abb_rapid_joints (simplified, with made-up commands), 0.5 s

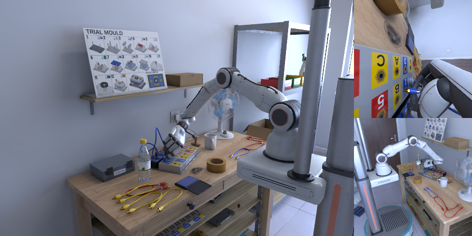R joints 10 63 73 -97 -98 14, 680 108 56, 39 60 -70, -80 59 7, 0, tips 21 53 153, 26 79 156, 9 64 89, -15 61 79, -31 59 72. Torso joints 555. Base. Camera -310 1085 641, 65 -71 -25, -74 -67 0
MoveAbsJ [10.3,62.7,73.1,-96.5,-98.1,14.4], v10, fine, tool0;
g_MoveTo 0.0;
Set_thumb [21.1,52.7,152.7];
Set_index [26.2,79.2,156.5];
Set_middle [9.2,63.7,88.7];
Set_ring [-14.8,61.3,79.3];
Set_little [-31.2,59.4,72.4];
Set_torso [554.7];
Set_base [0.0,0.0,0.0];

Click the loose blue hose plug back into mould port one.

MoveAbsJ [10.8,62.9,73.2,-96.9,-98.2,13.9], v20, fine, tool0;
Set_thumb [28.6,81.1,136.3];
Set_index [33.2,49.2,136.5];
Set_middle [9.2,63.7,88.6];
Set_ring [-15.1,61.8,78.9];
Set_little [-30.3,58.9,72.3];
Set_base [0.0,-0.1,0.0];
